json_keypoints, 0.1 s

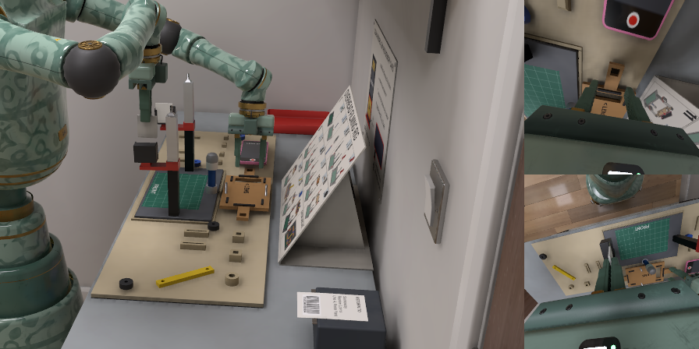R 364 -101 245, -1 1 -100, -1 100 1, 2. L 577 126 57, 0 -20 -98, 100 0 0, 48. Base. Camera 656 -1549 741, -3 92 -39, 100 5 4
{"right": {"points": [364.6, -102.7, 364.7, 364.0, -112.4, 244.6, 363.8, -90.6, 244.8]}, "left": {"points": [576.6, 150.2, 174.6, 610.4, 125.8, 57.1, 542.7, 125.9, 57.2]}, "base": [0.0, 0.0, 0.000]}

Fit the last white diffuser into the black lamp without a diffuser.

{"right": {"points": [357.9, -102.1, 361.2, 360.2, -111.4, 241.2, 360.3, -91.4, 241.3]}, "left": {"points": [576.7, 150.4, 174.4, 610.5, 126.0, 56.9, 542.7, 126.0, 56.9]}, "base": [0.0, 0.1, 0.000]}
